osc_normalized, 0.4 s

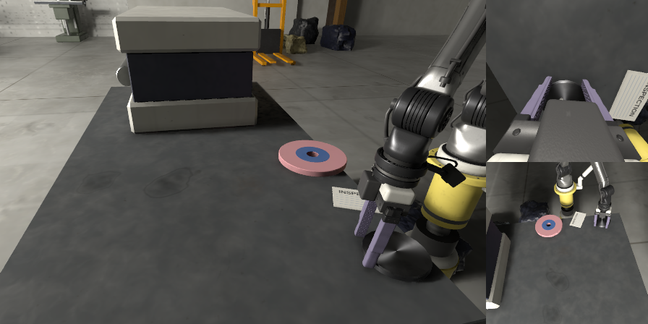R 409 201 869, 8 -3 -100, -34 -94 0, 61. Camera 702 525 1239, -19 -85 -49, -98 21 2

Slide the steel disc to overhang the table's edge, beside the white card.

[-0.153, 0.053, 0.000, 0.001, 0.028, -0.001, -0.50]
